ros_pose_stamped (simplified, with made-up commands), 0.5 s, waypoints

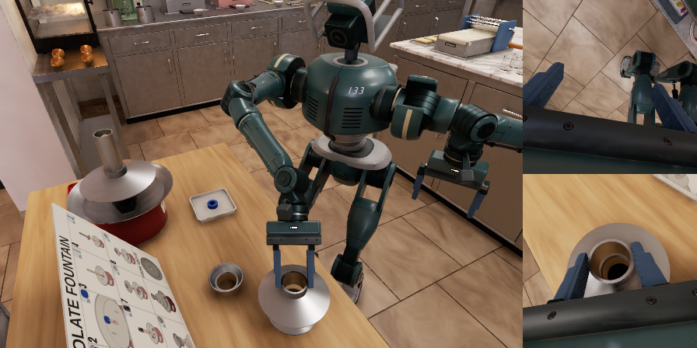R 632 160 102, 64 42 -65, 54 -84 -1, 53. L 279 359 151, 0 0 -100, 0 -100 0, 110. Base. Camera 1003 349 668, -66 -47 -58, -56 83 -2
right_pose: {position: {x: 0.6319, y: 0.1598, z: 0.1021}, orientation: {x: -0.871, y: -0.254, z: -0.402, w: 0.122}}
right_gripper: {position: 0.0533}
left_pose: {position: {x: 0.2792, y: 0.3590, z: 0.1506}, orientation: {x: 1.000, y: 0.000, z: 0.002, w: 0.001}}
left_gripper: {position: 0.1100}
base: {forward: 0.0000, left: 0.0000, turn_left: 0.000}

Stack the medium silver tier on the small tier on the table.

right_pose: {position: {x: 0.6318, y: 0.1601, z: 0.0816}, orientation: {x: -0.870, y: -0.257, z: -0.403, w: 0.124}}
right_gripper: {position: 0.0494}
left_pose: {position: {x: 0.2790, y: 0.3587, z: 0.1510}, orientation: {x: 1.000, y: 0.000, z: 0.002, w: 0.001}}
